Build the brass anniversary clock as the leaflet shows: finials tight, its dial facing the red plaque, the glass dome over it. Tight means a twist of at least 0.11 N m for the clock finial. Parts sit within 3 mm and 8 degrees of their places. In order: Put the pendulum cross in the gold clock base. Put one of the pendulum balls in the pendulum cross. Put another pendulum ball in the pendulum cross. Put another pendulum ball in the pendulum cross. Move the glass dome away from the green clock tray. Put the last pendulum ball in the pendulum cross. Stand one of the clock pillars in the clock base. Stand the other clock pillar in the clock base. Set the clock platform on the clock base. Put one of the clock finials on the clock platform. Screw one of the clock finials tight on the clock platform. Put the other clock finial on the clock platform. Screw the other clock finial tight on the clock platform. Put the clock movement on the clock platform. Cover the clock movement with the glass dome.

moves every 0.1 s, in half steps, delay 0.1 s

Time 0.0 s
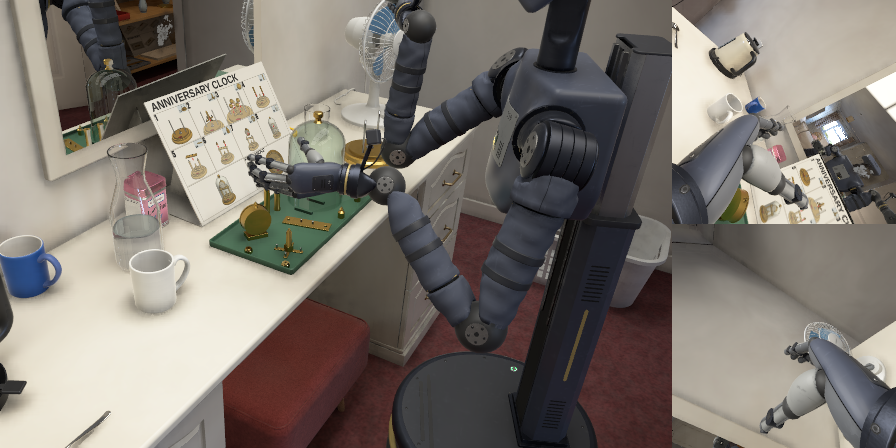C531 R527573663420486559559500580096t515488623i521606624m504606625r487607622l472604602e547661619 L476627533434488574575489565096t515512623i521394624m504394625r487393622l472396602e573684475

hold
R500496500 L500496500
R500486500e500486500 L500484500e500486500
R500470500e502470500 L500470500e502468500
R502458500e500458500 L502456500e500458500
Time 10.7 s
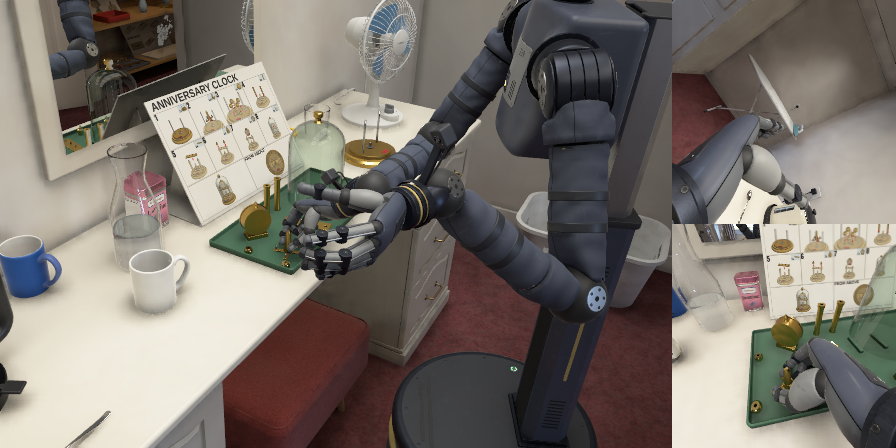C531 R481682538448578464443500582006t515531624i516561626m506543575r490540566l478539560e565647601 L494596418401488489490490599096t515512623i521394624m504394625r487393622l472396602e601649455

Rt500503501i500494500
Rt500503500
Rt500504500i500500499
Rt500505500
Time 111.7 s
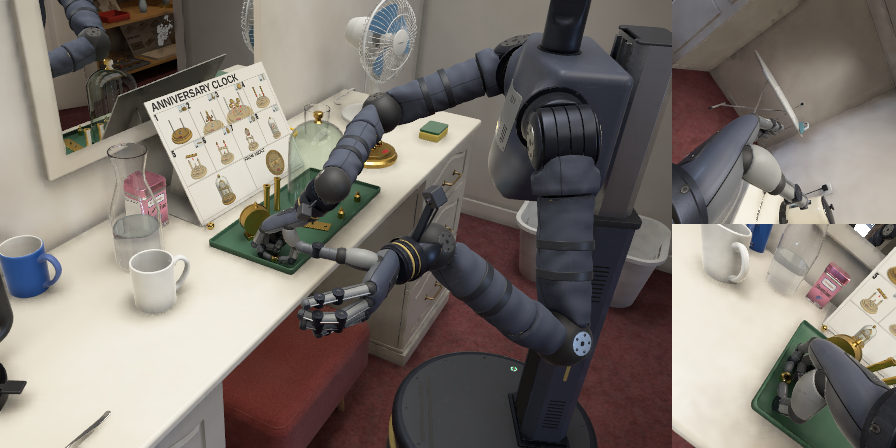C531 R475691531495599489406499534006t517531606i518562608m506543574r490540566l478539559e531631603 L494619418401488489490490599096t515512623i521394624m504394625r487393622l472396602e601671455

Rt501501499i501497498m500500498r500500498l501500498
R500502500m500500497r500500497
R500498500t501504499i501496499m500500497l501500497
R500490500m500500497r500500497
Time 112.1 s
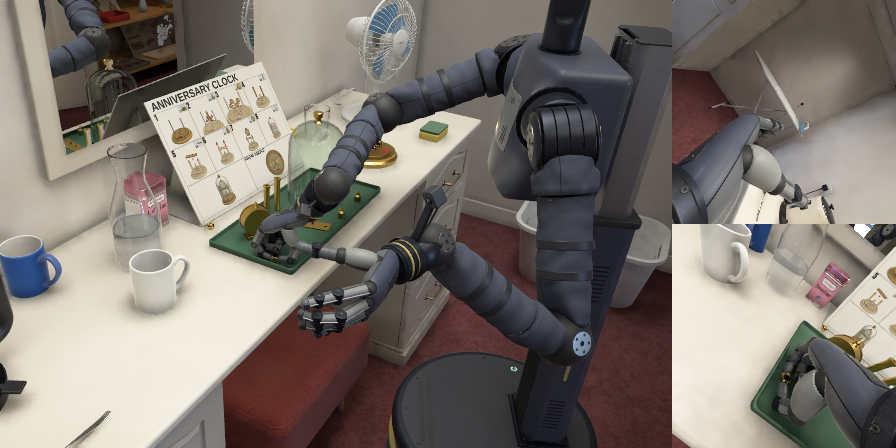C531 R475691531495599489406499534005t518532606i519561607m506543572r490540563l479539557e531631603 L494619418401488489490490599096t515512623i521394624m504394625r487393622l472396602e601672455

R500482500m500500497r500500497l500500498
R500478502t500504499i500497499m500500497l500500498e494484505
R500476502i500496499m500500497r500500497l500500498
R500484500m500500497l500501498
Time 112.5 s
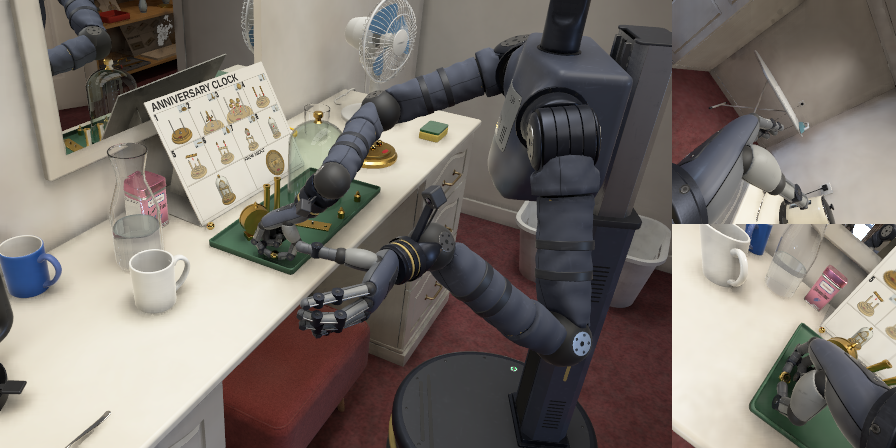C531 R475687531495599489406499534004t518532606i518560608m506543568r490540561l479539555e530629604 L494619418401488489490490599096t515512623i521394624m504394625r487393622l472396602e601671455

Rt500504498m500500497r500501498
hold
Rm500501498l500501499
R500496502i501496498r499501499
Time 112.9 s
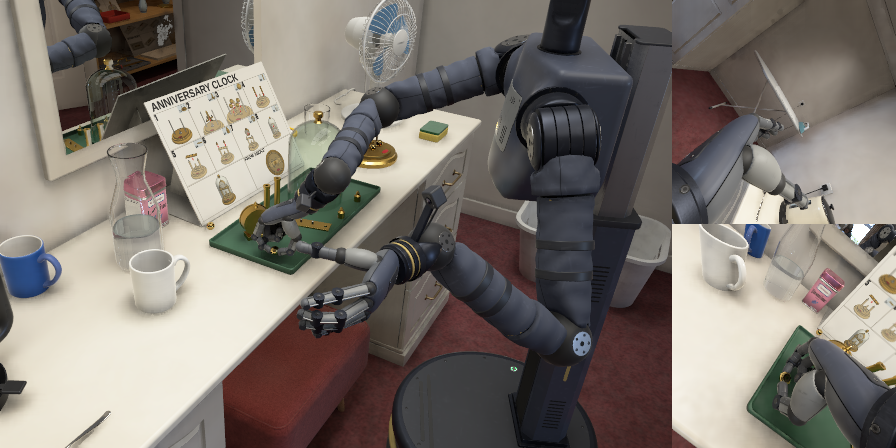C531 R475686531495599489406499534004t518533606i518560608m506543565r491541558l479540553e530628604 L494619418401488489490490599096t515512623i521394624m504394625r487393622l472396602e601671455

R499482510
R498462522500498500500
R495444534498494498500
R494434544498492498500
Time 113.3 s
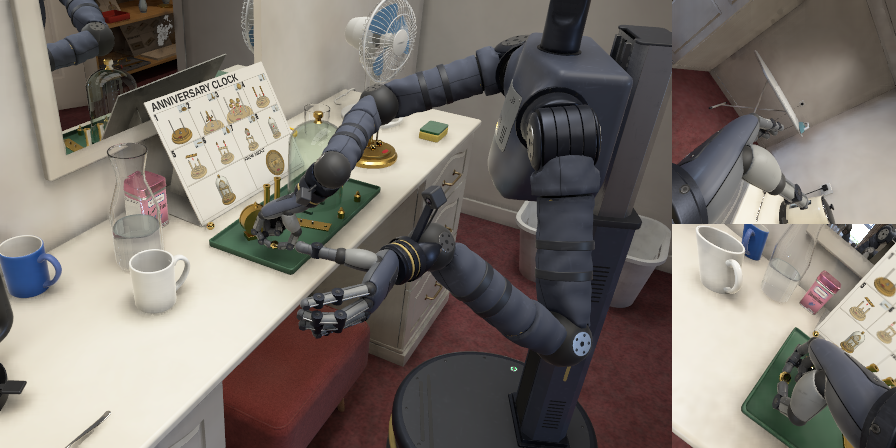C531 R475681534495599489405499533004t518533606i518560608m506544564r490542558l478541553e529625609 L494619418401488489490490599096t515512623i521394624m504394625r487393622l472396602e601671455

R494424552500488498500e493456562
R493416558500484498500e496448570
R495412562498482496500e502448574
R496414566500482496500
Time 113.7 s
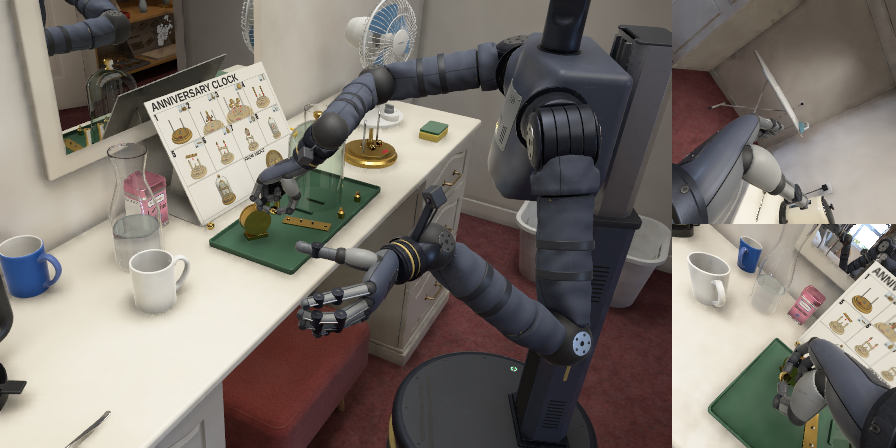C531 R473664546498599488403501523004t518533606i518560608m506544564r490542558l478541553e529615624 L494619418401488489490490599096t515512623i521394624m504394625r487393622l472396602e601671455

R498418570500480496500
R500420572498478496500
R502424576498478496500
R503428579500478496500
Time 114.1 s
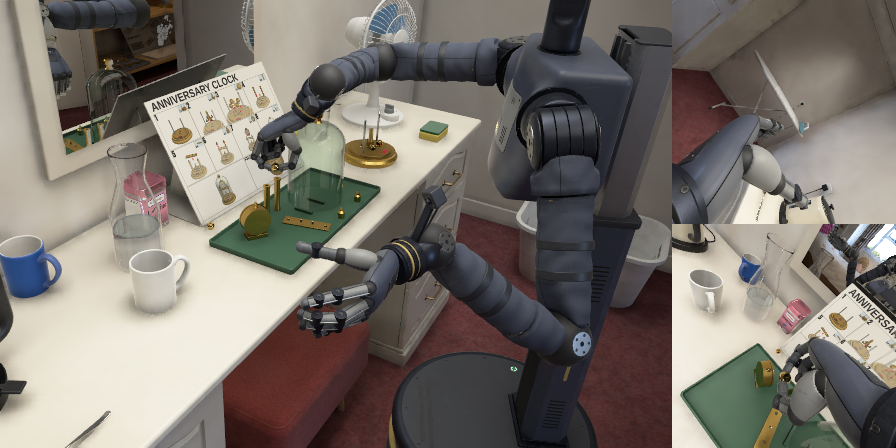C531 R474644563503599487400504506004t518533606i518560608m506544564r490542558l478541553e533607640 L494619418401488489490490599096t515512623i521394624m504394625r487393622l472396602e601672455

R507434583500476496500
R511440587500476496500e542470572
R512446591501476494500
R516454594501474494500
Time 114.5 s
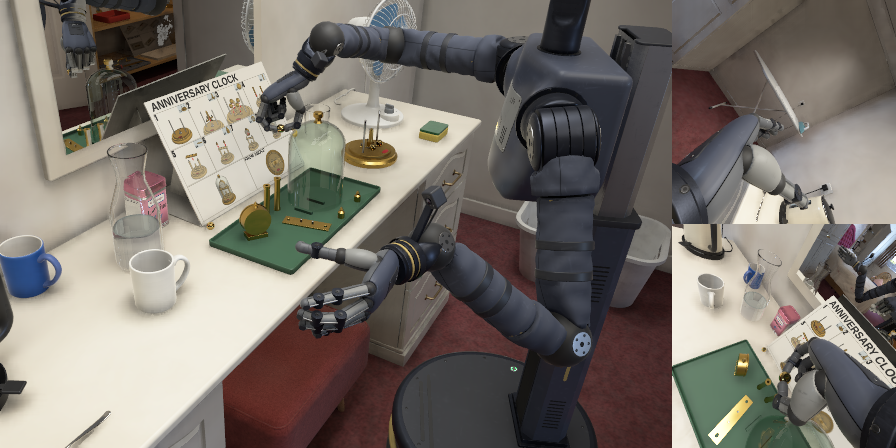C531 R475632580507599489401506490004t518533606i518560608m506544564r490542558l478541553e542601655 L494619418401488489490490599096t515512623i521394624m504394625r487393622l472396602e601672455

R522466598500474496500
R528478601500474496500
R532490601502474494500
R534498601502474494500e560498549
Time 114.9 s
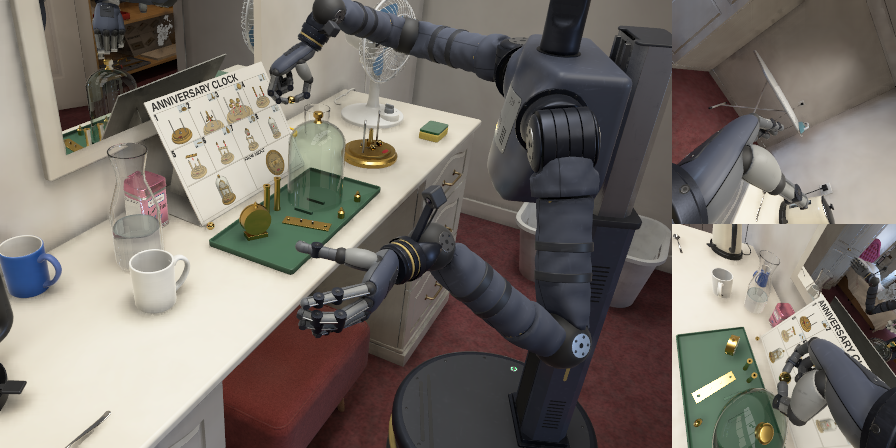C531 R482625604513599491405510469004t518533606i518560608m506544564r490542558l478541553e554601668 L494619418401488489490490599096t515512623i521394624m504394625r487393622l472396602e601672455

R536510597502474496500e568502550
R540520596502474496500
R544530592502476496500
R545534588500476496500
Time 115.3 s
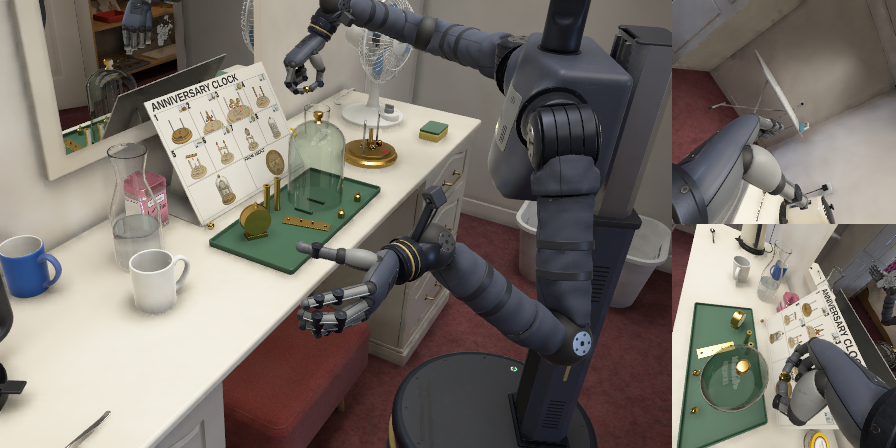C531 R489628622517599495412512454004t518533606i518560608m506544564r490542558l478541553e569602677 L494619418401488489490490599096t515512623i521394624m504394625r487393622l472396602e601672455

R547544584502476494500
R547548582502476496500
R548554576502476496500
R548558572502478496500
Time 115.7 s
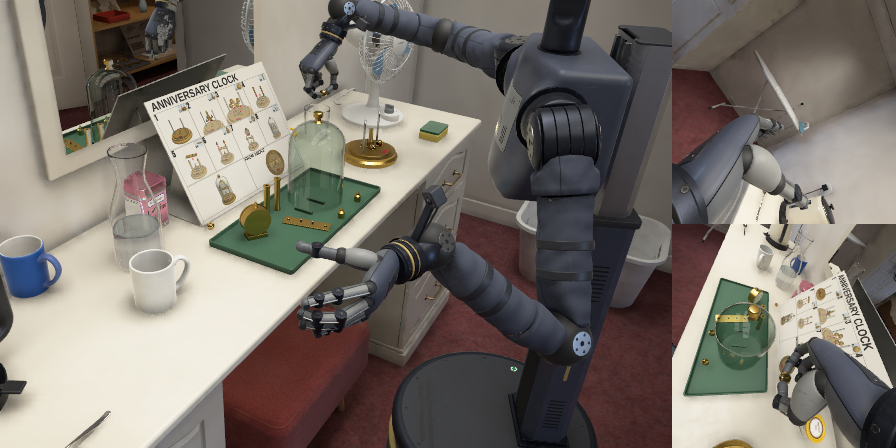C531 R501639643520598500424516437004t518533606i518560608m506544564r490542558l478541553e582605683 L494619418401488489490490599096t515512623i521394624m504394625r487393622l472396602e601672455

R550562570502480496500
R550564569502480498500
R551566565502480498500
R551566563504482498500
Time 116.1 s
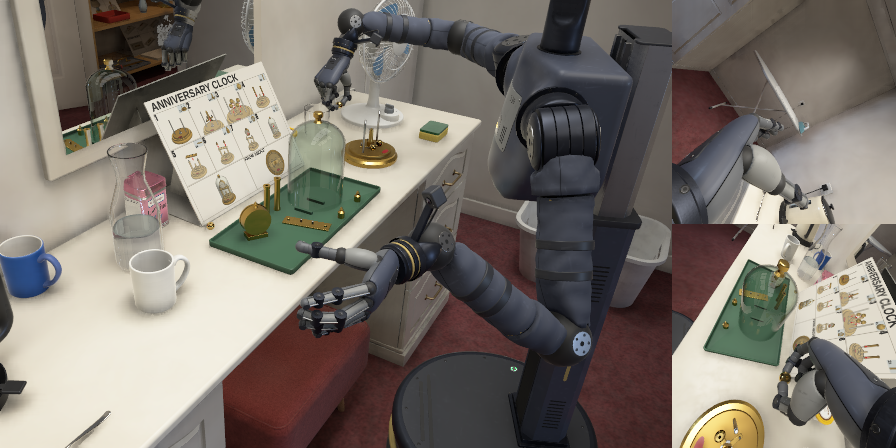C531 R512653657521598505434518427004t518533606i518560608m506544564r490542558l478541553e593605686 L494619418401488489490490599096t515512623i521394624m504394625r487393622l472396602e601672455

R547564556502486498500
R544560550502488498500
R538558543502492498500
R535554535
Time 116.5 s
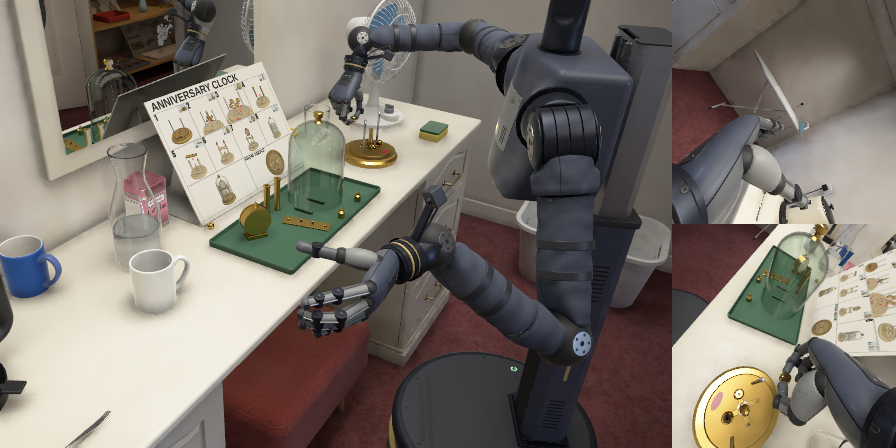C531 R521665668522597508441520422004t518533606i518560608m506544564r490542558l478541553e601604686 L494619418401488489490490599096t515512623i521394624m504394625r487393622l472396602e601672455

R526550524
R517546511
R508540503
R502532500
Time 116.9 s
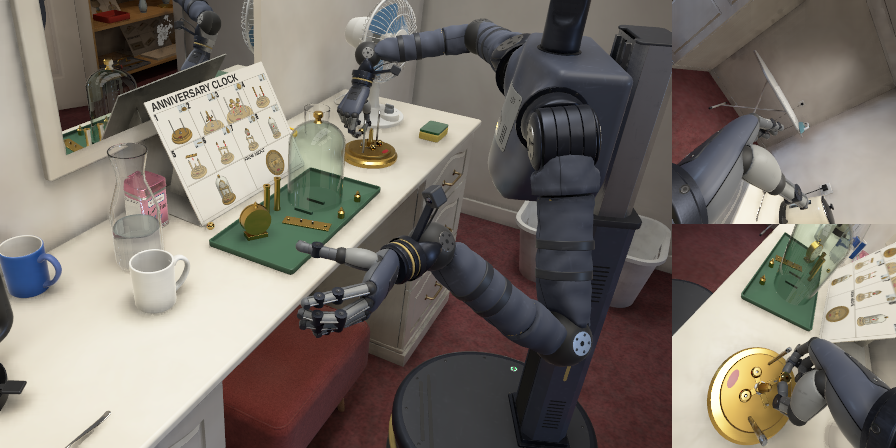C531 R526677672522597508442520421004t518533606i518560608m506544564r490542558l478541553e603605687 L494619418401488489490490599096t515512623i521394624m504394625r487393622l472396602e601672455

R500518500
R500506500
hold
hold
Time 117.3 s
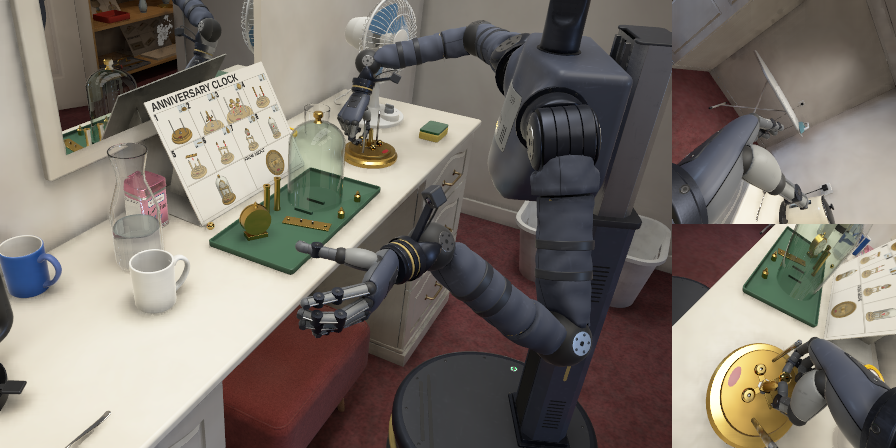C531 R526679672522597508442520421004t518533606i518560608m506544564r490542558l478541553e602605686 L494619418401488489490490599096t515512623i521394624m504394625r487393622l472396602e601672455

R500502500
R500506500504500498500
R500510500
R500508498
R500508500502500500500
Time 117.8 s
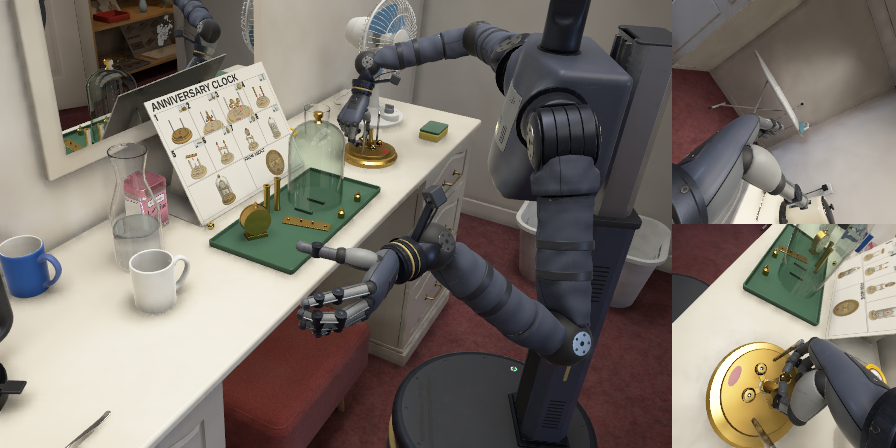C531 R526681672523597510442522422004t518533606i518560608m506544564r490542558l478541553e602606686 L494619418401488489490490599096t515512623i521394624m504394625r487393622l472396602e601672455

R500508500
R500508500
R500508500
R500506500
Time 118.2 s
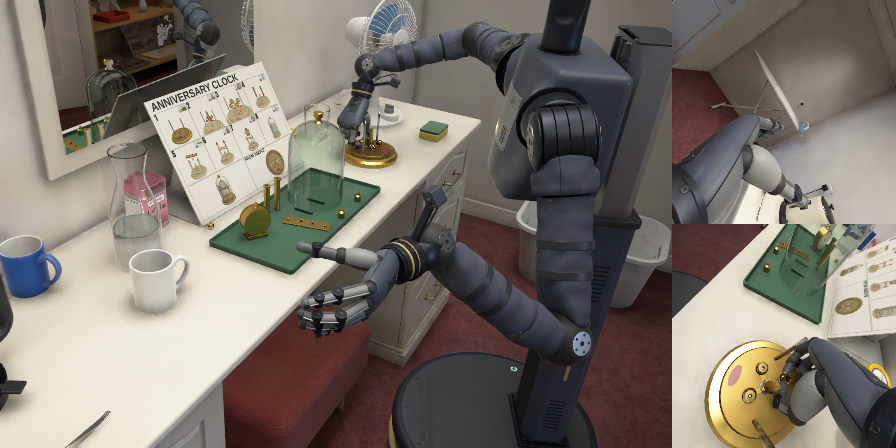C531 R526683672523597511442523422004t518533606i518560608m506544564r490542558l478541553e601607686 L494619418401488489490490599096t515512623i521394624m504394625r487393622l472396602e601672455

hold
hold
Rt501502499
Rt500501500i500499500
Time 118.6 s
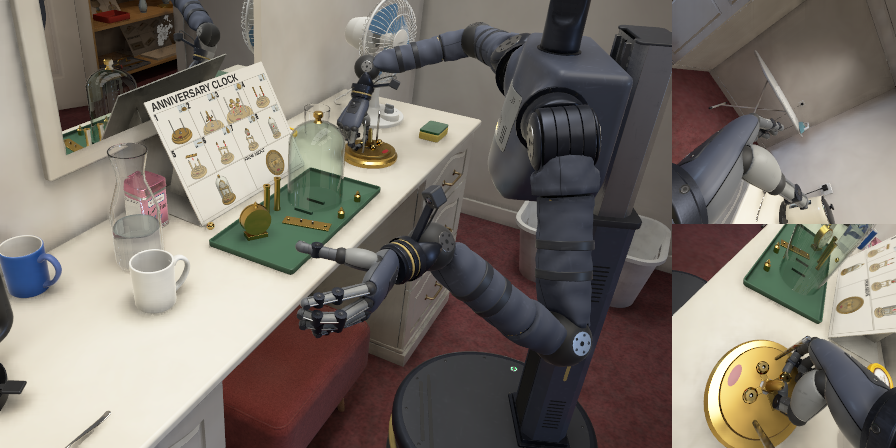C531 R526683672523597511442523422004t518533606i518560608m506544564r490542558l478541553e601607686 L494619418401488489490490599096t515512623i521394624m504394625r487393622l472396602e601672455

Rt500499500i500501500
Rt500498500i500502500
Rt500497501i500502500
Rt500498500
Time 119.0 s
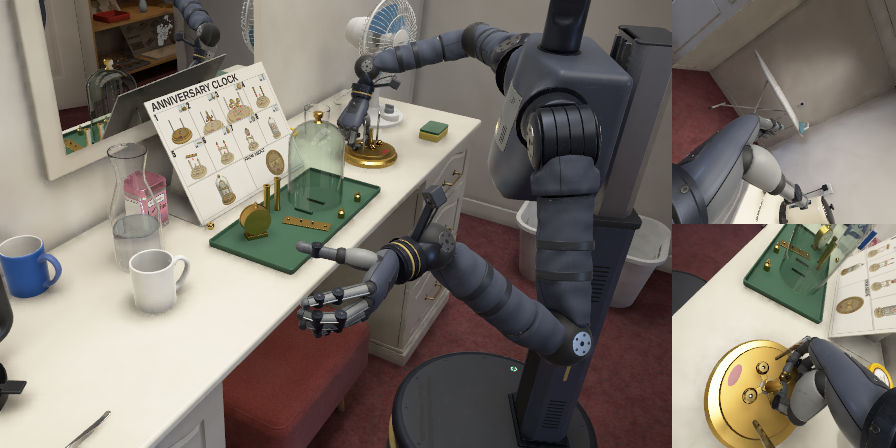C531 R526683672523597511442523422007t518531606i518561608m506544564r490542558l478541553e601607686 L494619418401488489490490599096t515512623i521394624m504394625r487393622l472396602e601672455

Ri500501500
R492490499t500501499i500501499m500499504r500499502l500500502
R482478500t500501500m500500506r500499504
R476464502m500500506l501497504
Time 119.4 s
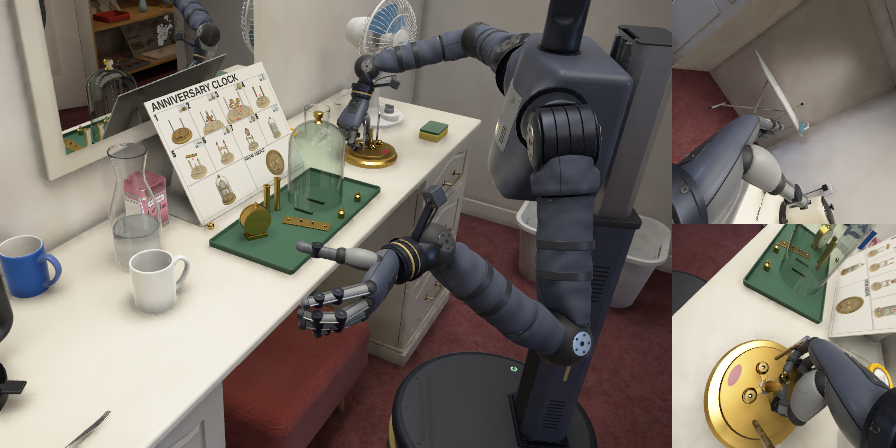C531 R525682672523597511442523422008t518530606i518563608m506544566r490541559l478541553e600607686 L494619418401488489490490599096t515512623i521394624m504394625r487393622l472396602e601672455

R472456502498502498500i499501500m500500506l501498503e482496498
R470446493494508496500r500500502l500500503e478492498
R473440484493516493500m500500502r500500502l500500503
R474454472491518493500m500500502r500500502l500500502
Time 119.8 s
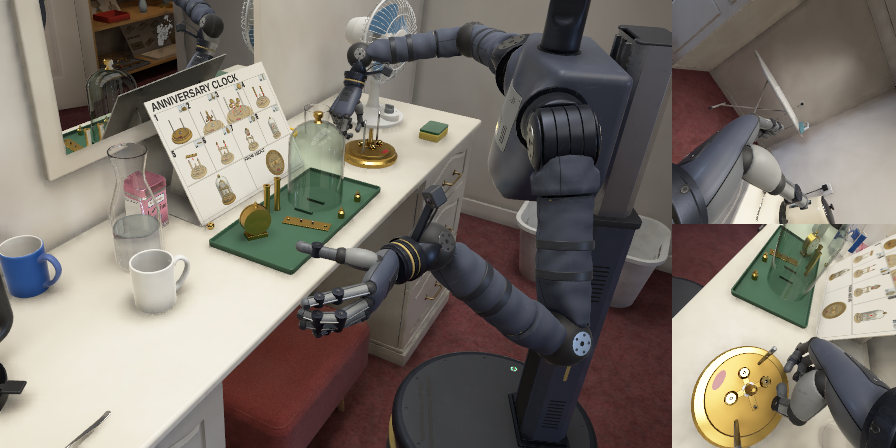C531 R519671671525597507439522424008t518530607i518564607m506543573r490541562l478540557e596606686 L494619418401488489490490599096t515512623i521394624m504394625r487393622l472396602e601671455

R473474466493516493500r500500502
R480488476494510496500r500500502l501500501
Rr500500502
R500500498
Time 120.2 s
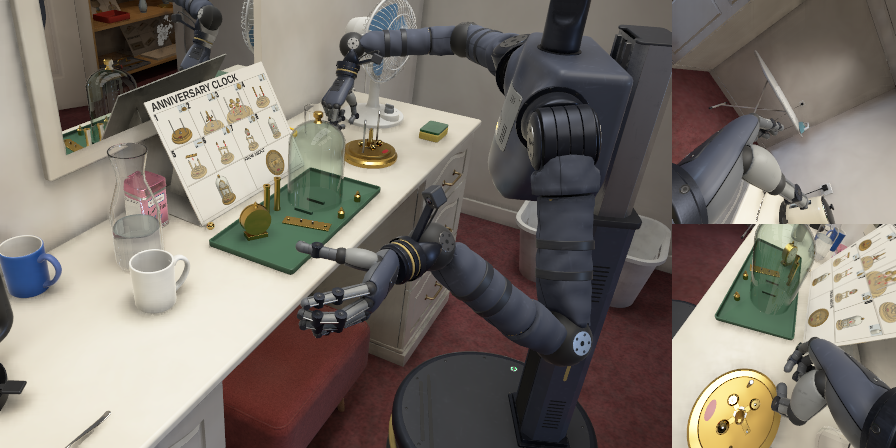C531 R514666666529596500433521429008t518531607i518564607m506543574r490540565l479539559e593607685 L494619418401488489490490599096t515512623i521394624m504394625r487393622l472396602e601671455

hold
hold
Rt500497503i499503505
Rt500487513i497515515
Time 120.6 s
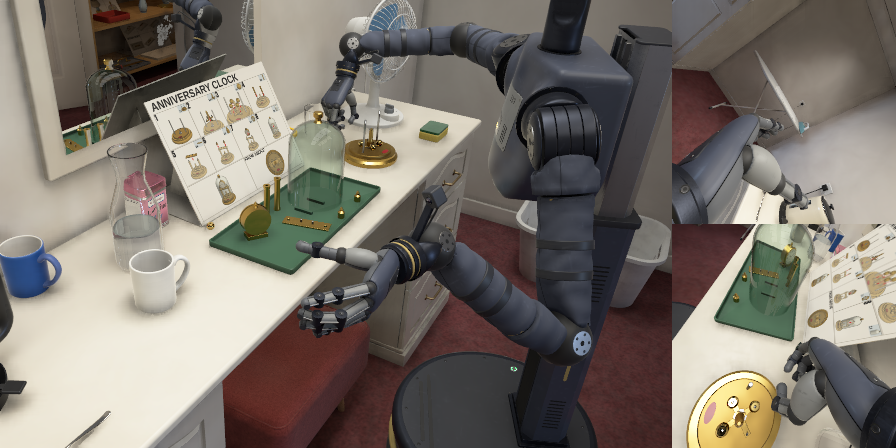C531 R515666666529596500433520429008t518531607i518564608m506543574r490540566l479539560e593607685 L494619418401488489490490599096t515512623i521394624m504394625r487393622l472396602e601671455

Rt500474518i497530517
Rt499465513i499534510
Rt498470504i501522502
Rt497482499i501512498
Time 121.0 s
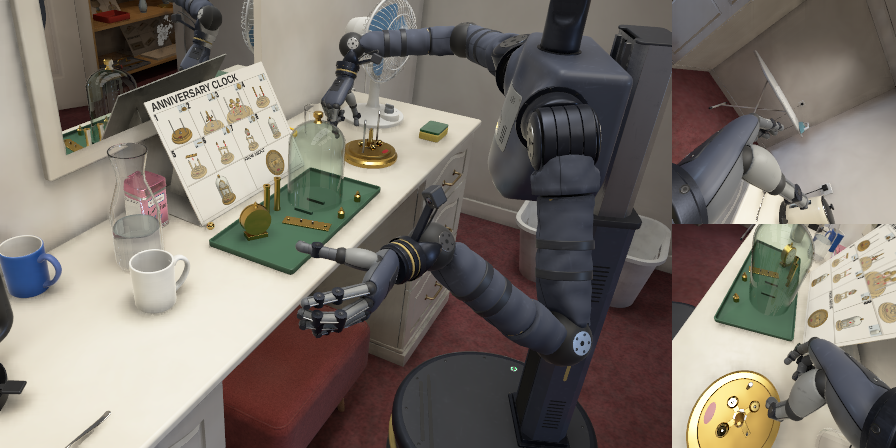C531 R515666666529596500433520429062t517495625i515601625m506543574r490540566l479539560e593607685 L494619418401488489490490599096t515512623i521394624m504394625r487393622l472396602e601671455

hold
hold
hold
hold
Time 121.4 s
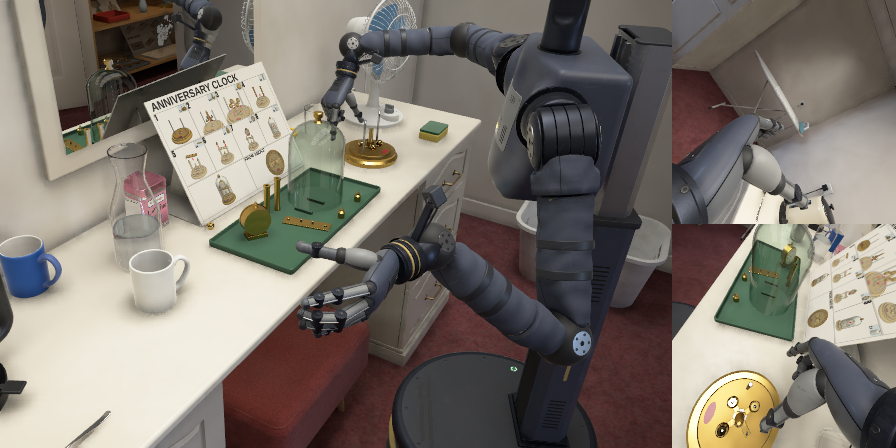C531 R515666666529596500433520429071t515488623i515605624m506543574r490540566l479539560e593607685 L494619418401488489490490599096t515512623i521394624m504394625r487393622l472396602e601671455

hold
hold
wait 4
R497486490498504498500t500511502i500487502
R492472477496508498500t500517502i500482502
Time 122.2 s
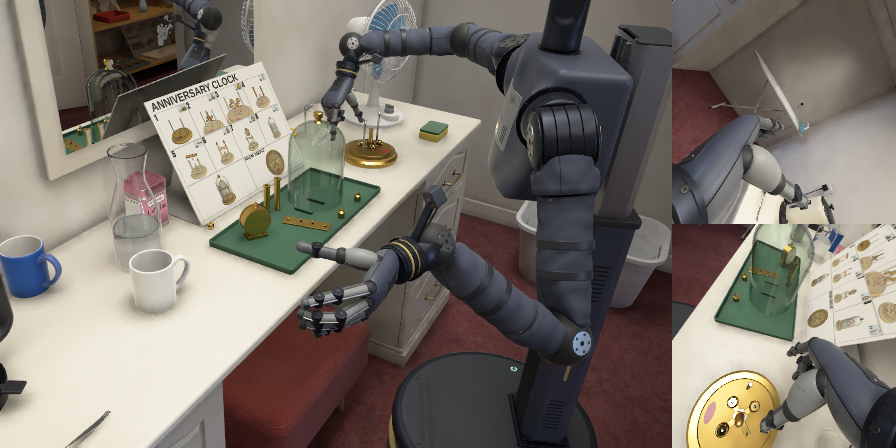C531 R515665665530595499432520430068t515490623i515603624m506543574r490540566l479539560e593607685 L494619418401488489490490599096t515512623i521394624m504394625r487393622l472396602e601671455

R489464469492514495500t500515501i500484501
R487460465489520493500t500510500i500488500
R485458463485526493500t500509500i500489500
R485458461481530492500t500513500i500488500
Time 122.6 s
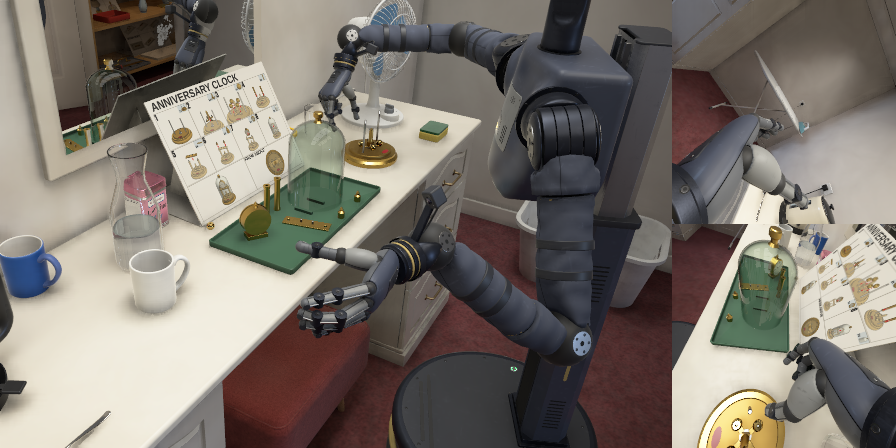C531 R511656656533593484422518441038t515509625i515581626m506543574r490540566l479539560e591606685 L494619418401488489490490599096t515512623i521394624m504394625r487393622l472396602e601671455

R487460461481530492500i500494500
R487464463481530492500t500509500i500495500
R487466465480532494500t500501499i500494499m500500499
R489468465478532496500t501512497i502481496m500500497r500500498l500500498
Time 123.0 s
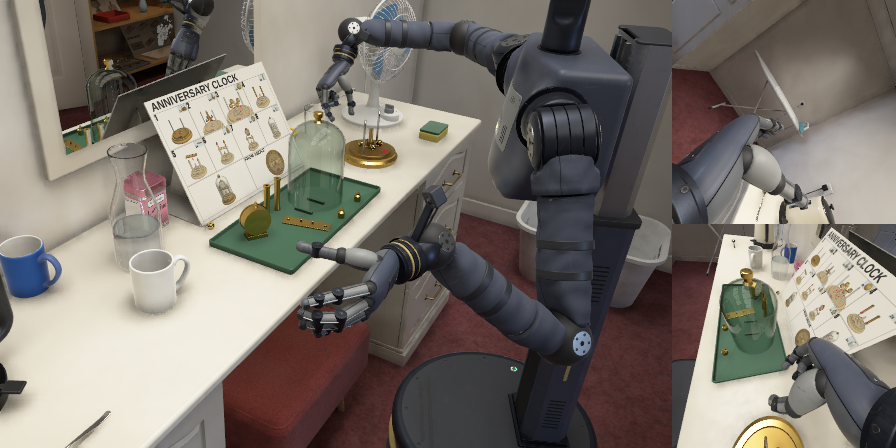C531 R509648648532588466412515456025t515519625i515574625m506543574r490540566l479539560e592605685 L494619418401488489490490599096t515512623i521394624m504394625r487393622l472396602e601671455

R489472467478532498500t500501500i500498500m500501500r500499500l500499500
R489472465478532498500t501512498i501491498m500500499r500500499l500500499
R489474463480530500500t500496501i499509502m500500502r500500501l500500501
R489474463480530500500
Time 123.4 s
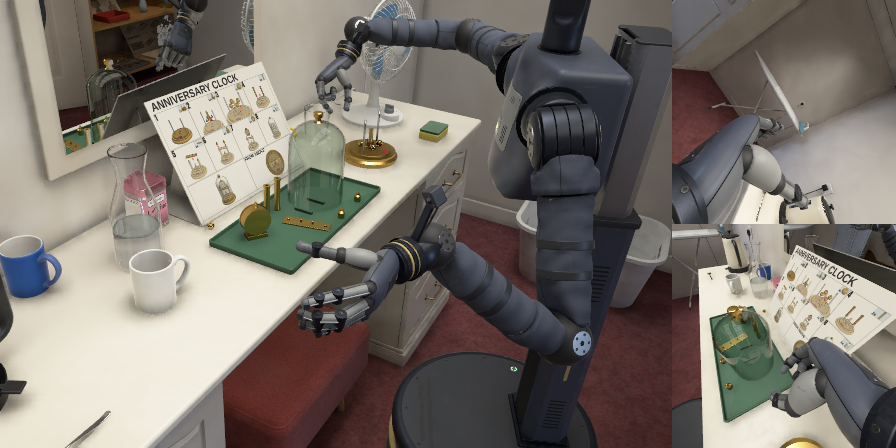C531 R506642640522581446404510475013t516526623i516565624m506543573r490540565l479539559e596604686 L494619418401488489490490599096t515512623i521394624m504394625r487393622l472396602e601671455

R489476461480532502500r500500501
R489478461480532504500
R490478457480530504500
R488478455479530506500
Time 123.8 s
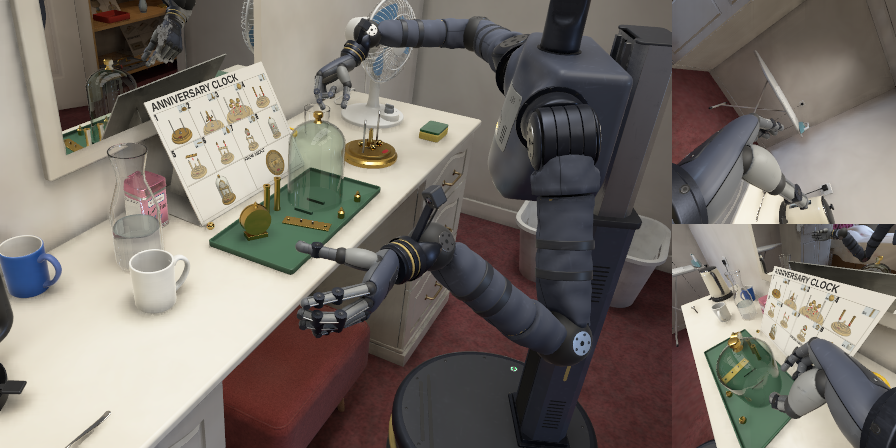C531 R503637630506572431400506497023t515520624i515573625m506543574r490540566l478539560e601602687 L494619418401488489490490599096t515512623i521394624m504394625r487393622l472396602e601671455

R486482451481532506500
R488484449481530506500
R488484449483526507500
R488484451485522507500
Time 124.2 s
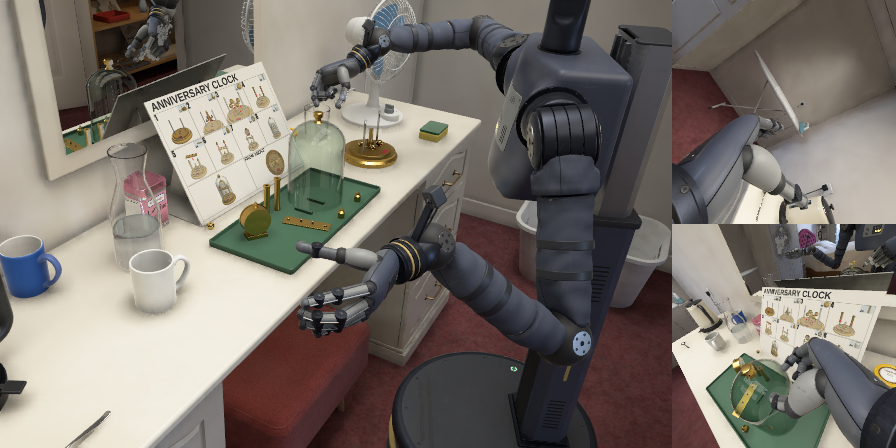C531 R499632619487562423402502518023t515520624i515573625m506543574r490540566l478539560e602602687 L494619418401488489490490599096t515512623i521394624m504394625r487393622l472396602e601671455

R490486453489516507500
R491490461494510503500
R494494477
hold
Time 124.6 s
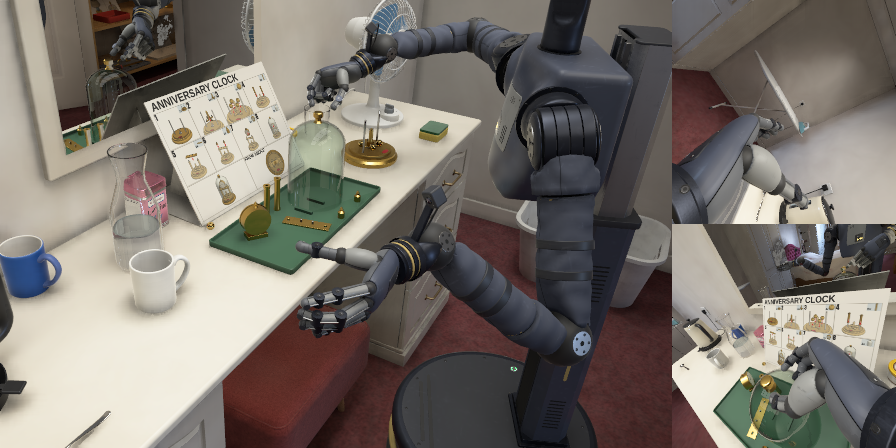C531 R497630611479557421403500526023t515520624i515573625m506543574r490540566l478539560e599604686 L494619418401488489490490599096t515512623i521394624m504394625r487393622l472396602e601671455

R500500500500502500500
hold
hold
R497510490
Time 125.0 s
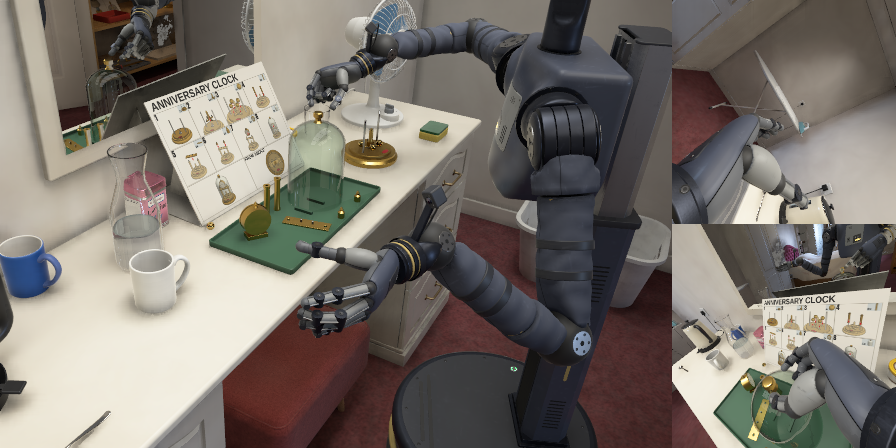C531 R497630611478557421404500527023t515520624i515573625m506543574r490540566l478539560e599604686 L494619418401488489490490599096t515512623i521394624m504394625r487393622l472396602e601671455

R494518479
R494522473
R494520475500500502500e480508496
R496518482
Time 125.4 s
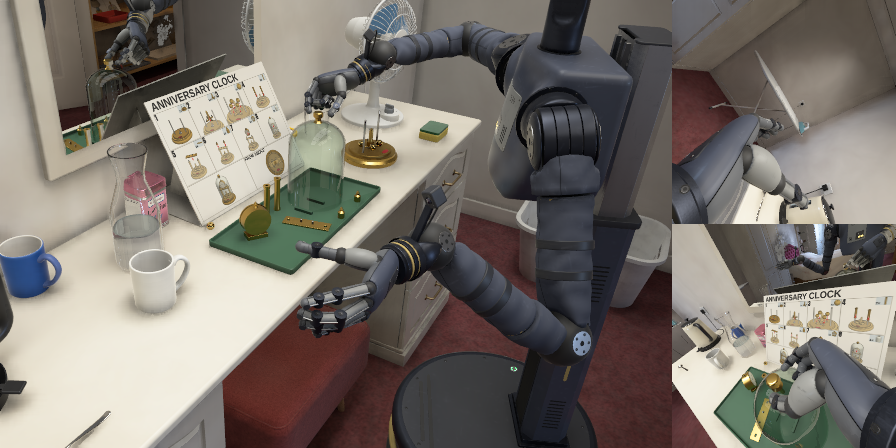C531 R495635605478557421404500527023t515520624i515573625m506543574r490540566l478539560e594606686 L494619418401488489490490599096t515512623i521394624m504394625r487393622l472396602e601671455

R497510488
R499508492
hold
hold
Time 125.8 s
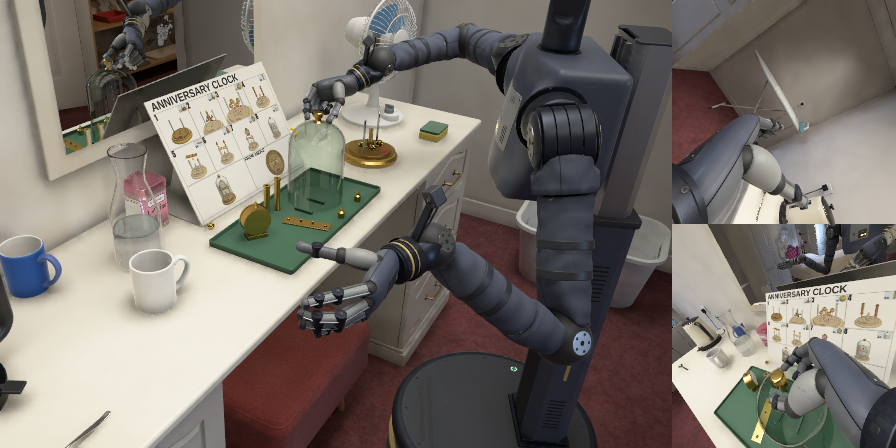C531 R495636604478557421404499527023t515520624i515573625m506543574r490540566l478539560e593607685 L494619418401488489490490599096t515512623i521394624m504394625r487393622l472396602e601671455

R500500500
Rt500505500i500495500
hold
Rt500505500i500495500
Rt500504500i500495500
Rt500504500i500495500
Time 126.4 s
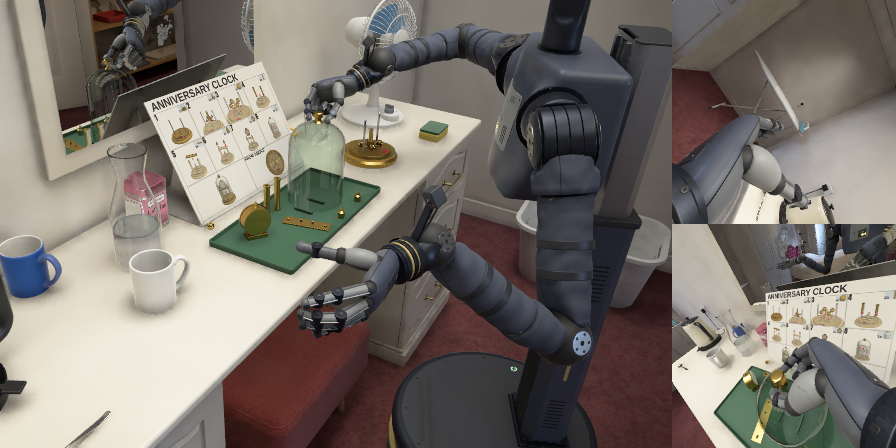C531 R495636604478557421404499527016t515525624i516568626m506543574r490540566l478539560e593607685 L494619418401488489490490599096t515512623i521394624m504394625r487393622l472396602e601671455

Ri500495500
Rt500504500i500495500
Rt499504500i500495500
Rt499504500i500494500
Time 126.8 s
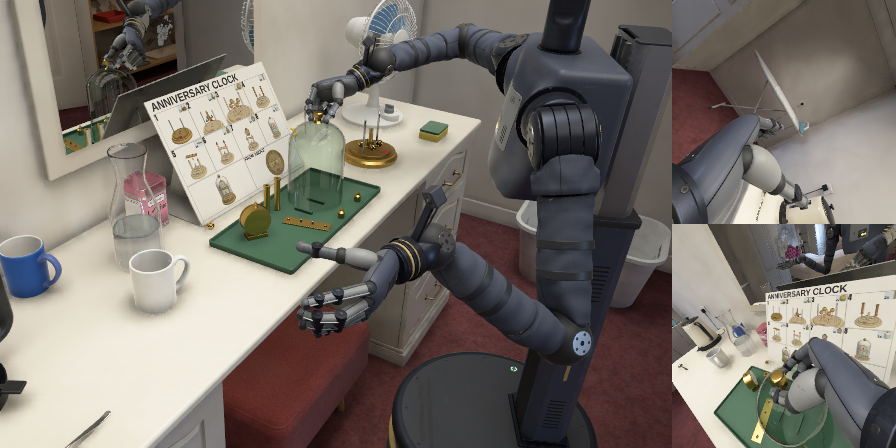C531 R495636604478557421404499527007t515530624i516561626m506543574r490540566l478539560e593607685 L494619418401488489490490599096t515512623i521394624m504394625r487393622l472396602e601671455

Rt499504500i500494500
Rt500505500i500499500
Rt500503499i501495498
Rt501507498i502490497m500500498r500500498l501500498
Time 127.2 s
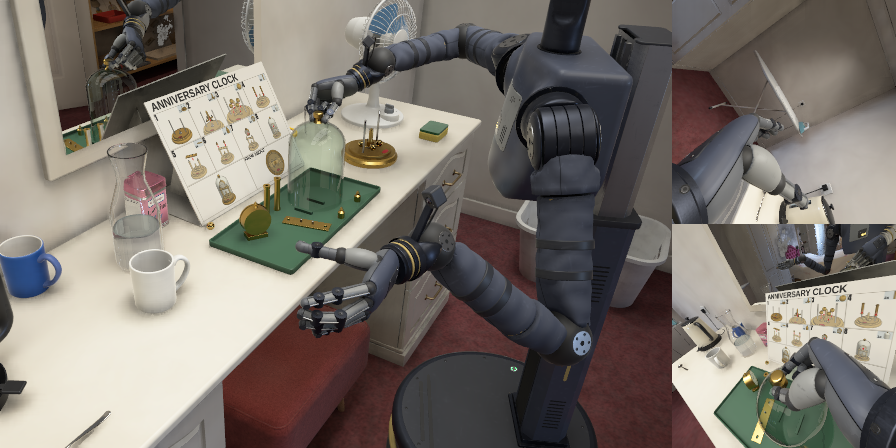C531 R495636604478557421404499527004t516532624i516559626m506544573r490540565l479539559e593607685 L494619418401488489490490599096t515512623i521394624m504394625r487393622l472396602e601671455

Rt500510497i502487496m500500497r500500497
Rm500500497l501500497
Rt500511497i502488496m500500497r500500497l501500497
Rm500500497r500500497
Rm500500497l500500498
Rm500500497r500500497l500500498
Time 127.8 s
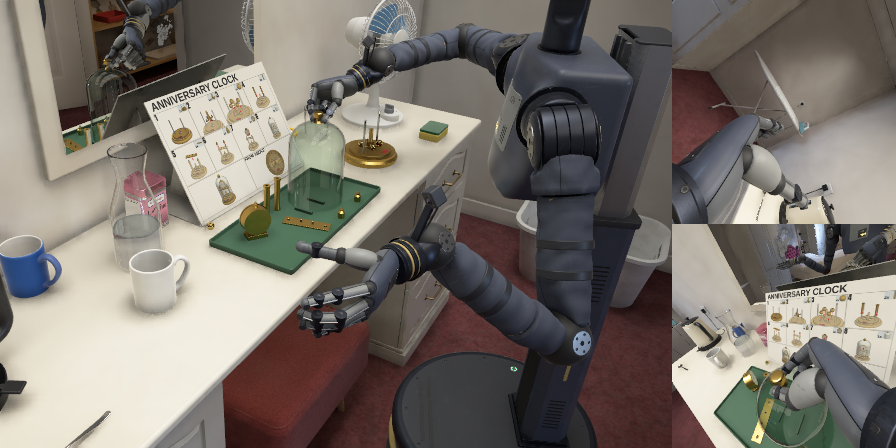C531 R495636604478557421404500527004t516532624i516558626m506544569r490540561l479539555e593607685 L494619418401488489490490599096t515512623i521394624m504394625r487393622l472396602e601671455

Rt501518494i503481493m500500497l500501498
Rt502528488i505471486m500500497r500501498
R500498500t503530487i506469484m500500497r500501498l500501498
R500494500t503531487i506469484m500500497
R500490500t503530487m500501498r500501498l500501498
R502482500m500501498
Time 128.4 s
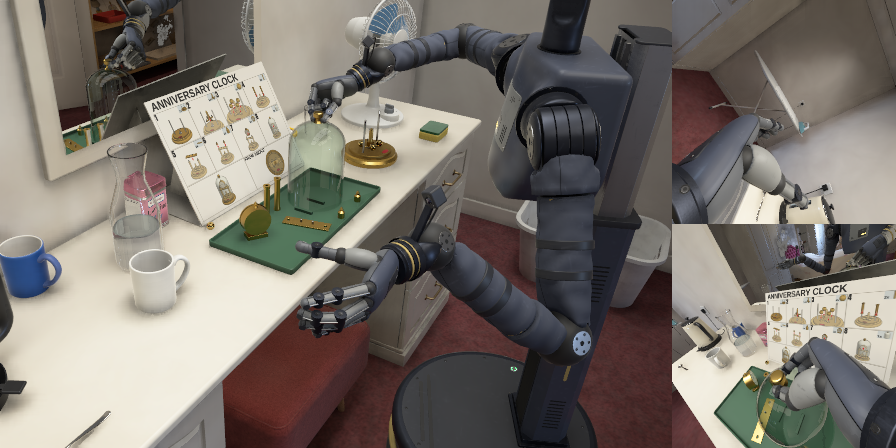C531 R495636604478557421404500527002t515533624i516557626m506544564r490541558l479540552e593607685 L494619418401488489490490599096t515512623i521394624m504394625r487393622l472396602e601671455

R502476500
R502472500500500500500r499502499l500501499
R500478500
R500488500
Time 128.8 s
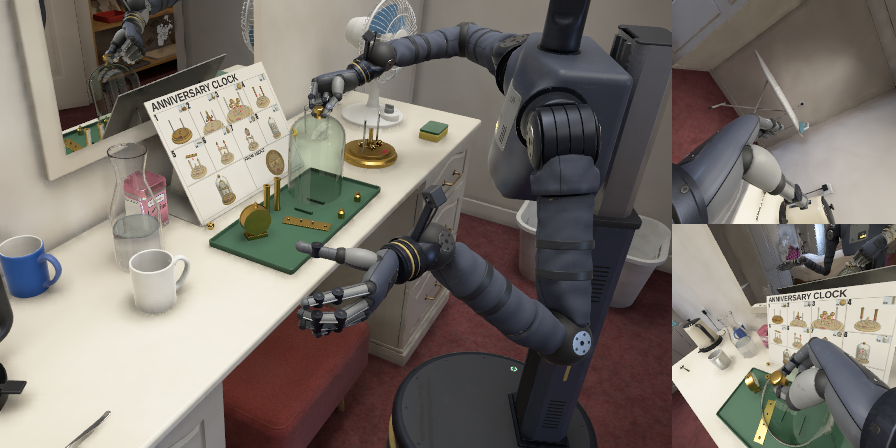C531 R495631604478557421404500527001t514535624i516556625m506545563r490542556l478542551e593606685 L494619418401488489490490599096t515512623i521394624m504394625r487393622l472396602e601671455

hold
hold
R501484486
R502470472
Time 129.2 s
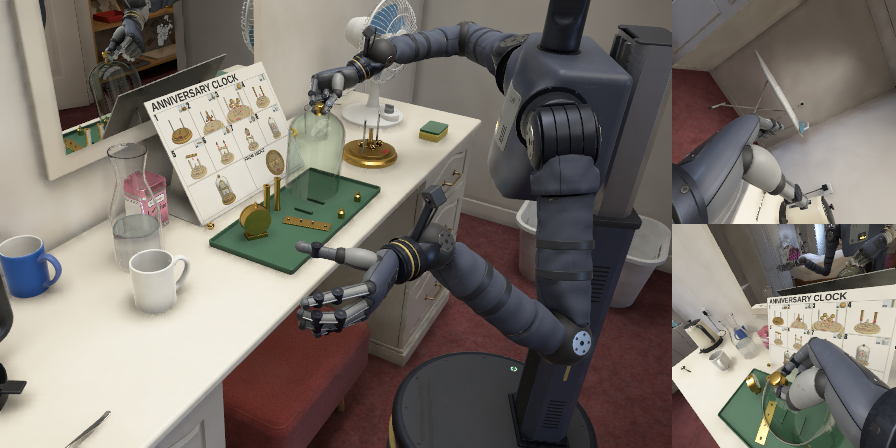C531 R495631604478557421404500527001t513535624i516556625m506545563r490543556l478542551e592606685 L494619418401488489490490599096t515512623i521394624m504394625r487393622l472396602e601671455

R508460456500500500500
R513456443498500500500
R516454431496500500500t508529487i506471485
R516454425496500502500e441502481
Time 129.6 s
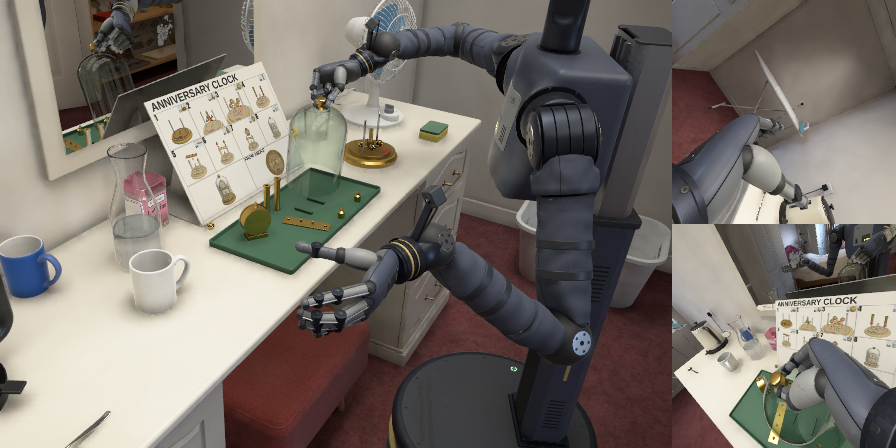C531 R497621591478556420404501527001t513535624i516556625m506545563r490543556l478542551e584608683 L494619418401488489490490599096t515512623i521394624m504394625r487393622l472396602e601671455

R511456421496500502500
R507462418494500499500
R499468416492498499500
R493476413492498501500
